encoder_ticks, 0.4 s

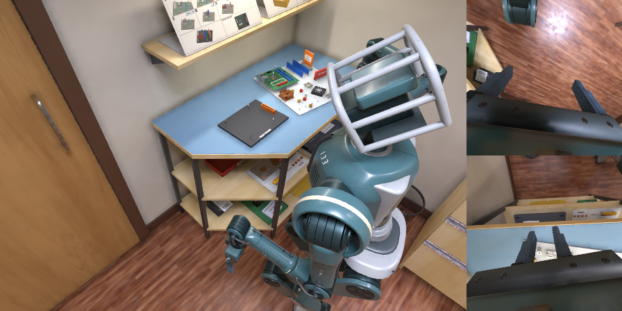R joints 76 122 -84 82 -82 85 146, 126 -709 887, 1 0 -100, 11 99 0, 30. L joints -11 -2 1 126 -2 -115 -2, 290 230 669, 0 0 -100, 0 100 0, 110. Torso joints 302. Base. Camera 71 631 1697, 34 -59 -73, -87 -49 -2
2917,3435,1095,2980,1116,3020,3711,30,1921,2029,2059,3482,2030,741,2026,110,302,0,0,2048

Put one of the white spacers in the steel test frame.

2918,3434,1094,2978,1117,3019,3710,30,1921,2029,2058,3483,2028,741,2027,110,302,-12,-41,2075
